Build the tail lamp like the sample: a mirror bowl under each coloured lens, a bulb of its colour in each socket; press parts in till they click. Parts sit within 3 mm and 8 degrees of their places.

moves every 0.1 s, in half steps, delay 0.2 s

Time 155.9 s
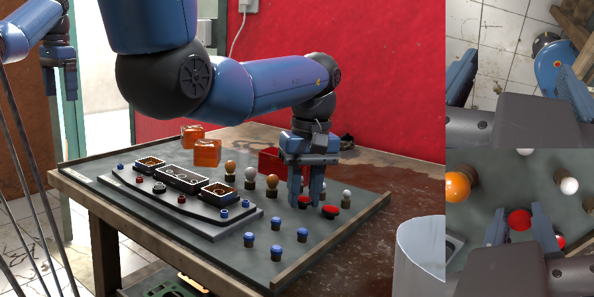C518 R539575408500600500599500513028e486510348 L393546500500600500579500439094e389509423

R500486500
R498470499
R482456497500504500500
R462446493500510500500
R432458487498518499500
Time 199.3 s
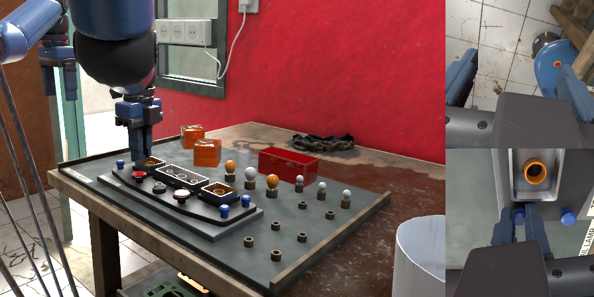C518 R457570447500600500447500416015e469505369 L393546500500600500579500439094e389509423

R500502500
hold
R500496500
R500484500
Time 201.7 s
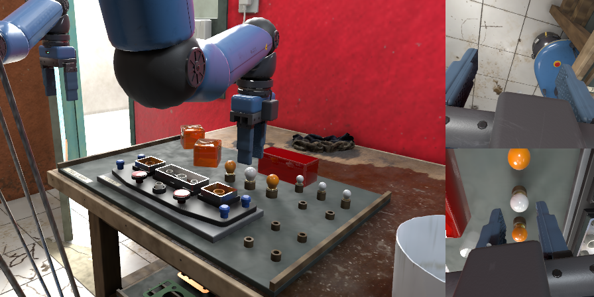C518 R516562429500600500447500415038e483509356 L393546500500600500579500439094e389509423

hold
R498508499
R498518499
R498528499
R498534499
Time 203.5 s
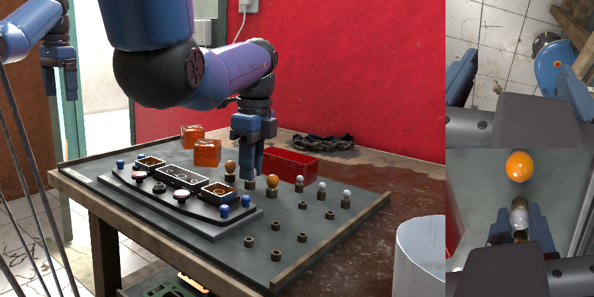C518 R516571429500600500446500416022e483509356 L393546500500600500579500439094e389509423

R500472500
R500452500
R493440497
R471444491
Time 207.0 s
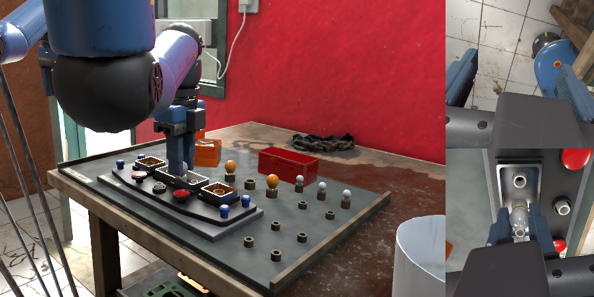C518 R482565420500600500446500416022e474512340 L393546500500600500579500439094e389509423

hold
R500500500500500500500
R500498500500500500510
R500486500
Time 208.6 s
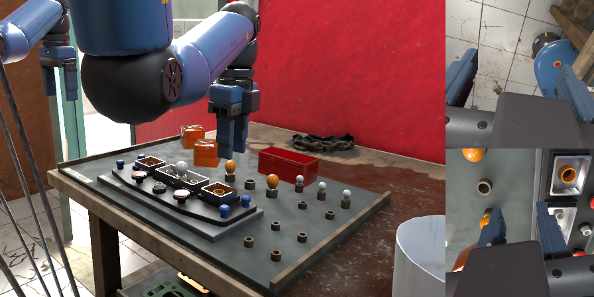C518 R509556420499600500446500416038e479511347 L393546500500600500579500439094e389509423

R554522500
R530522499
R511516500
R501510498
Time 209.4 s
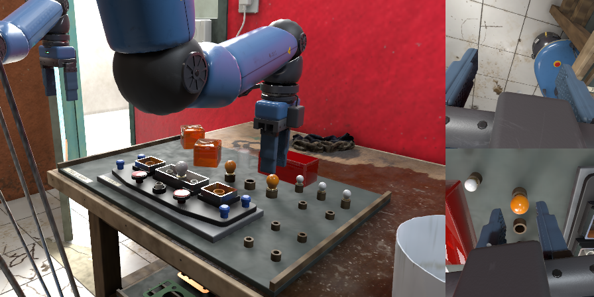C518 R526562420500600500446500416038e484510352 L393546500500600500579500439094e389509423

R501508498
R501518498
R501528498
R500534500
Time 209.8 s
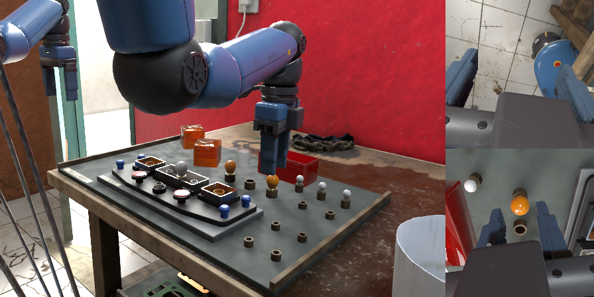C518 R526564420500600500446500416038e484510352 L393546500500600500579500439094e389509423

R500528500
R500516500
R500506500
R500502500
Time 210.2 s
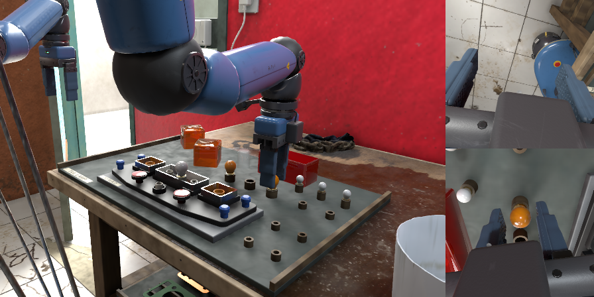C518 R527570420500600500446500416038e484510352 L393546500500600500579500439094e389509423

hold
R500500500500500500462
hold
hold
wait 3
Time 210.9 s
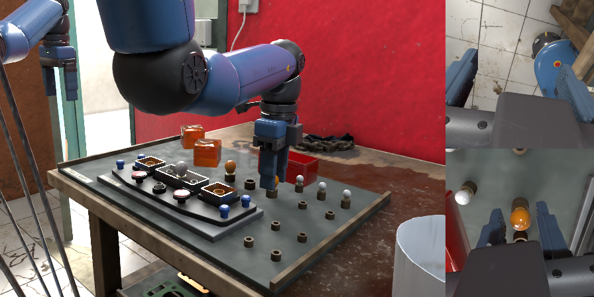C518 R527571420500600500446500416038e484510352 L393546500500600500579500439094e389509423

hold
hold
R500492500
R500480500
R498464499
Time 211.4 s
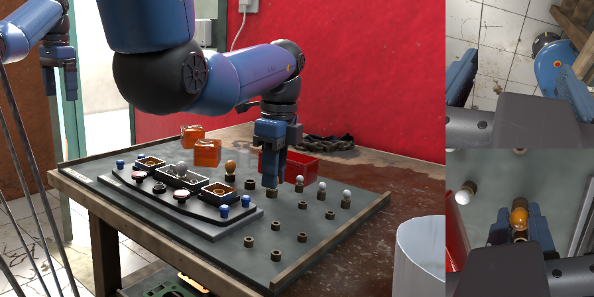C518 R527571420500600500446500416022e484510352 L393546500500600500579500439094e389509423

R498446499
R490444492
R473456481
R453474468
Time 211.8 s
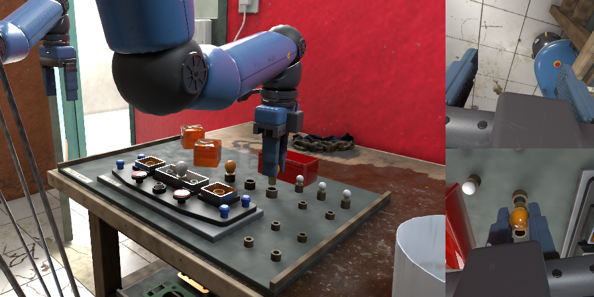C518 R526563420500600500446500416022e484510352 L393546500500600500579500439094e389509423

R432490455
R423498449
R425500450
R435504458
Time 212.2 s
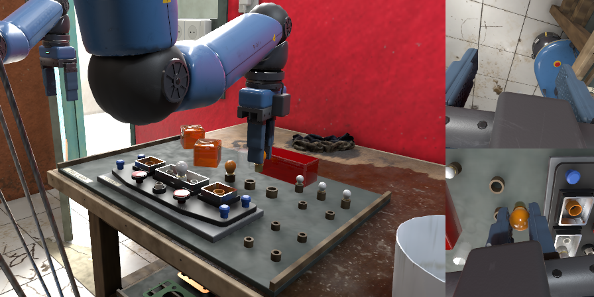C518 R519556415500600500446500416022e479511344 L393546500500600500579500439094e389509423

R451512467
R470516479
R486518492
R496514498
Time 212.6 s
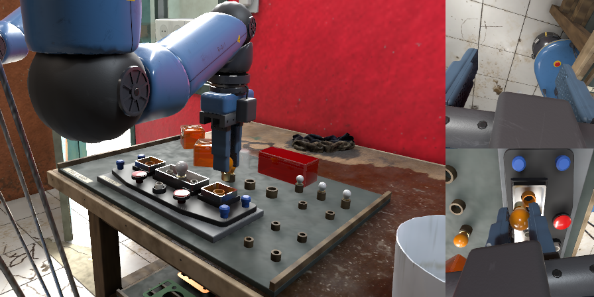C518 R502557404500600500446500416022e472512331 L393546500500600500579500439094e389509423

hold
hold
hold
R500502500
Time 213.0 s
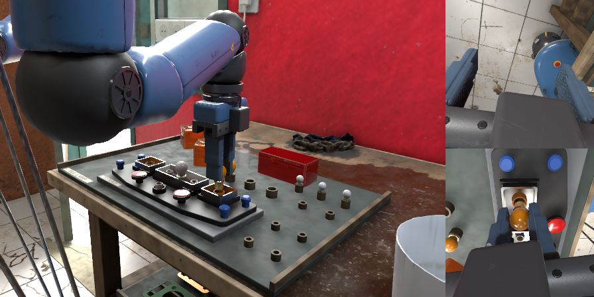C518 R501560403500600500446500416022e471512329 L393546500500600500579500439094e389509423

R500506500
R500510500
R501514498
R501518498
R500520500
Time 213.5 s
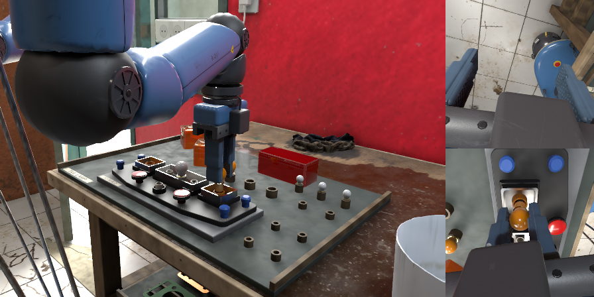C518 R501561403500600500446500416022e471512329 L393546500500600500579500439094e389509423

R500522500
R500522500
R500524500
R500530500
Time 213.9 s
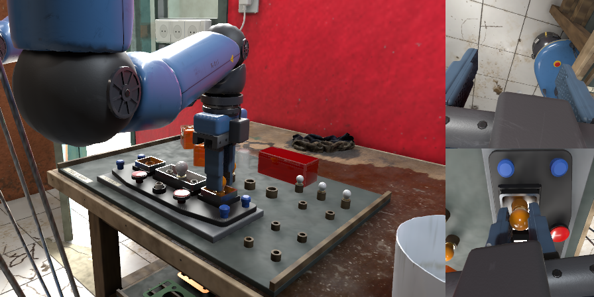C518 R501565403500600500446500416022e471512329 L393546500500600500579500439094e389509423

hold
hold
hold
hold
R500520500
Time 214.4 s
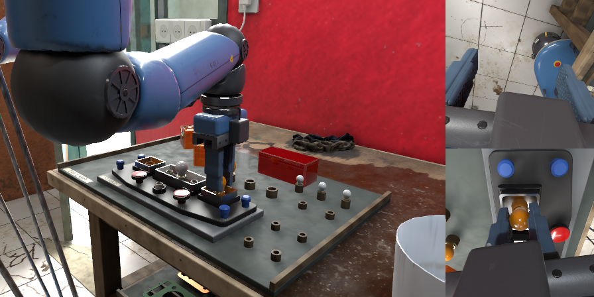C518 R501565403500600500446500416022e471512329 L393546500500600500579500439094e389509423

R500512500500500500510
R500506500500500500506
R500502500500500500509
hold
R498494499
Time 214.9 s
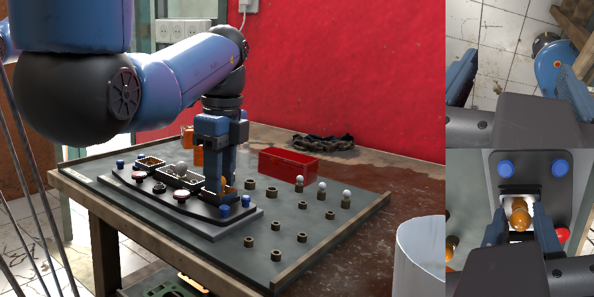C518 R501566403500600500446500416032e471512329 L393546500500600500579500439094e389509423

R499484497
R501470498
R502456501
R506450502
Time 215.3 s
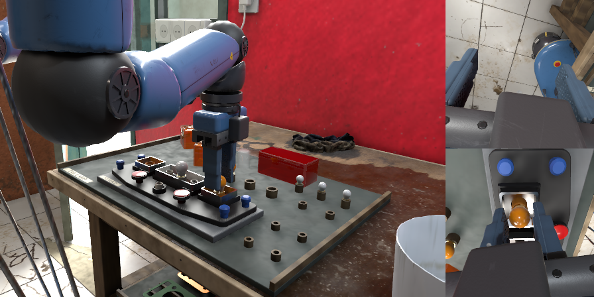C518 R501563402500600500446500416031e471512328 L393546500500600500579500439094e389509424

R528462505
R555478507500500500497
R581492509
R599498512
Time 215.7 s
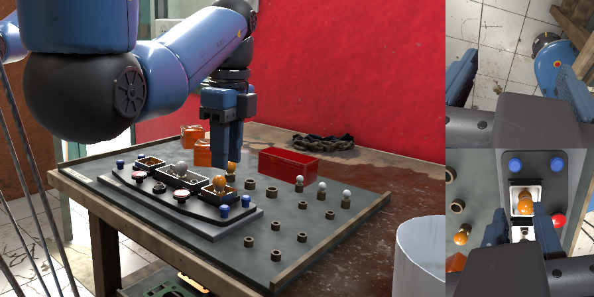C518 R505554403500600500446500416031e472512331 L393546500500600500579500439094e389509423

R607500513
R609502514
R607504513
R608506511
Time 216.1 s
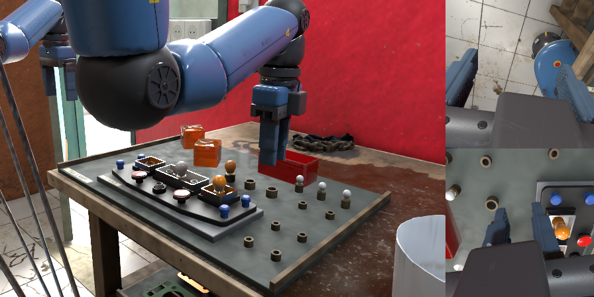C518 R527554406499600500446500416028e478512342 L393546500500600500579500439094e389509423

R605514512
R599524512
R576534509
R552540506
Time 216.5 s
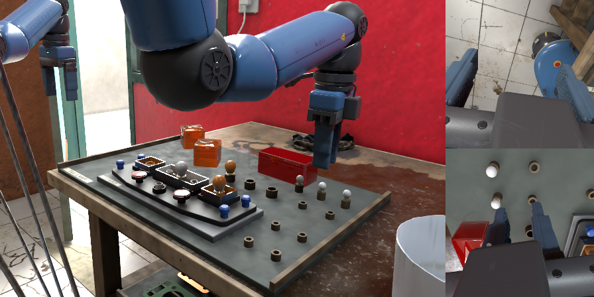C518 R550556408499600500446500416028e491509352 L393546500500600500579500439094e389509423

R526536504
R508524501
R500512500
hold
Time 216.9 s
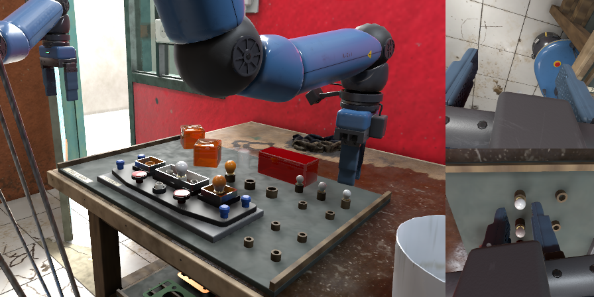C518 R560564410499600500446500416028e499506357 L393546500500600500579500439094e389509423

hold
hold
R500514500
R500528500
R500528500
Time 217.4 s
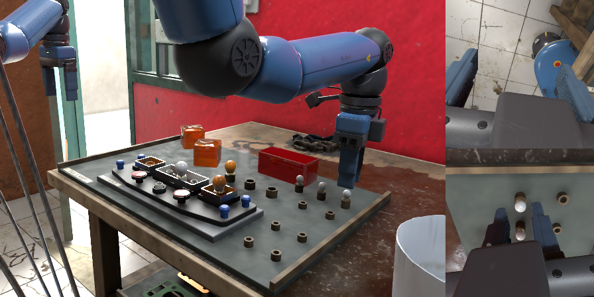C518 R560565410500600500446500416028e499506357 L393546500500600500579500439094e389509423

R498522499
R499512497
hold
R500500500
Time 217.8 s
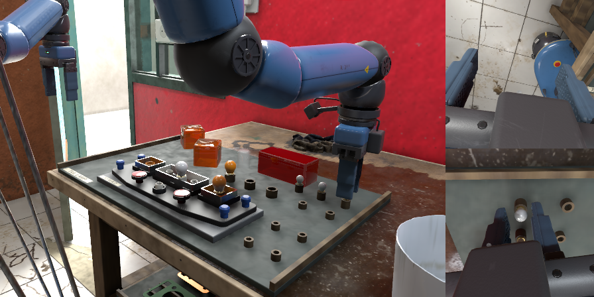C518 R560571410500600500446500416028e499506357 L393546500500600500579500439094e389509423

R500500500500500500472
hold
hold
hold
hold
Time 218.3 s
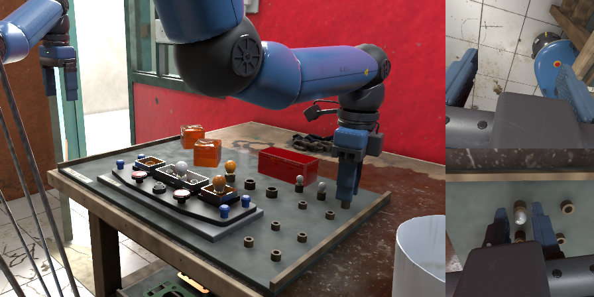C518 R560571409500600500446500416028e499506357 L393546500500600500579500439094e389509423

hold
R500496500
R500484500
R500470500
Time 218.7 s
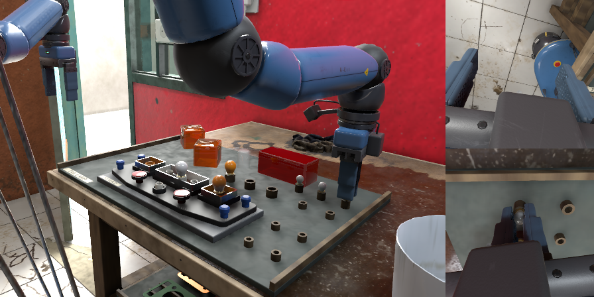C518 R560571409500600500446500416013e499506357 L393546500500600500579500439094e389509423

R497450501
R491436501
R466448499
R435470500
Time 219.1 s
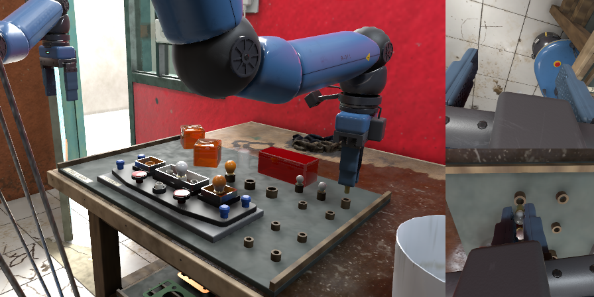C518 R559563410500600500446500416013e499506357 L393546500500600500579500439094e389509423

R411488501
R399496500
R393500498
R392500499
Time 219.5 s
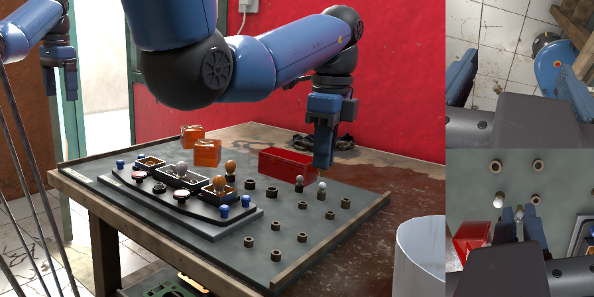C518 R544557410500600500446500416013e491509353 L393546500500600500579500439094e389509423

R392500499
R394502500
R394502500
R392500499
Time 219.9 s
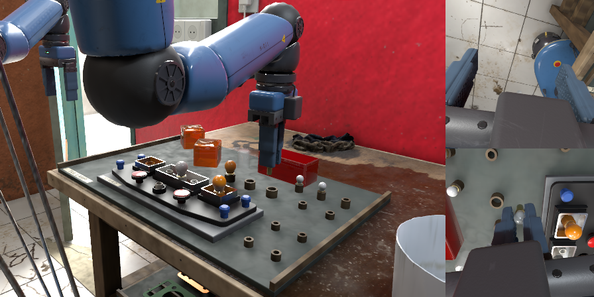C518 R520557409501600500446500416013e479511344 L393546500500600500579500439094e389509423

R392500501
R393502502
R394502500
R399502500
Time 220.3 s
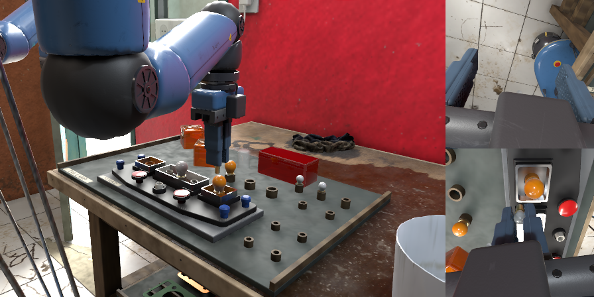C518 R497557409501600500446500416013e474512335 L393546500500600500579500439094e389509423

R416508500
R435514502
R461518501
R485518500
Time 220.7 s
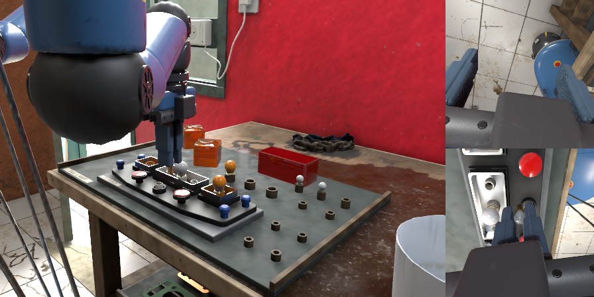C518 R477558409501600500447500416013e474512330 L393546500500600500579500439094e389509423

R497512501
hold
hold
hold
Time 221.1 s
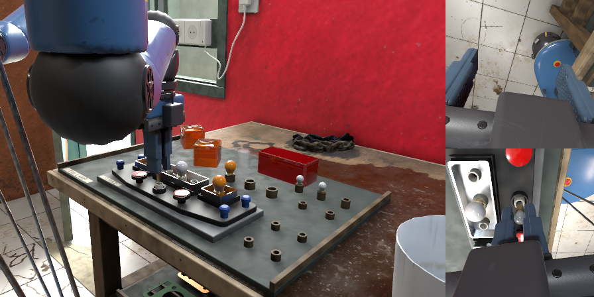C518 R473561409500600500446500416013e474512330 L393546500500600500579500439094e389509423

R500502500
R499506502
R500510500
R500514500
R500518500
R500520500
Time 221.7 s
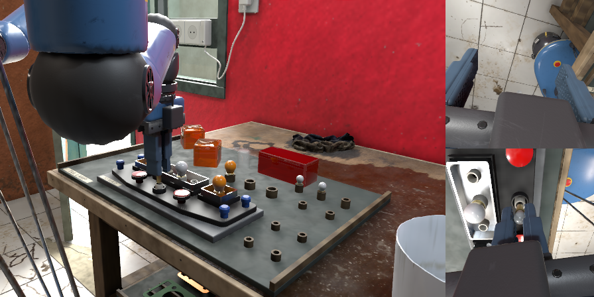C518 R473562410500600500446500416013e474512330 L393546500500600500579500439094e389509423

R500522500
R500522500
R500526500
R500530500
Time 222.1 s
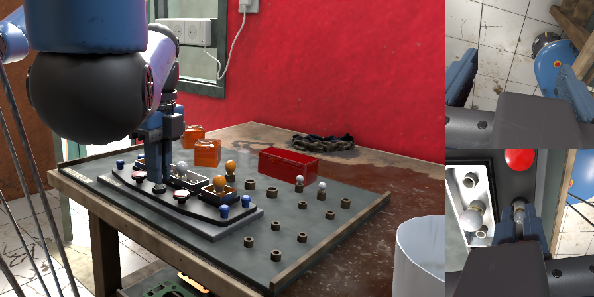C518 R473566410500600500446500416013e474512330 L393546500500600500579500439094e389509423

R500530500
hold
hold
hold
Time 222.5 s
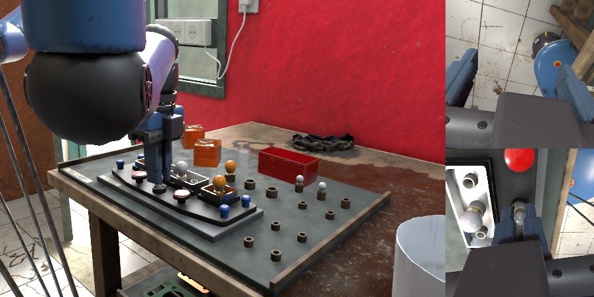C518 R473566410500600501446501416013e474512330 L393546500500600500579500439094e389509423

R500520500
R500512500497500501510
R500506500497500501505
R500502500500500500509
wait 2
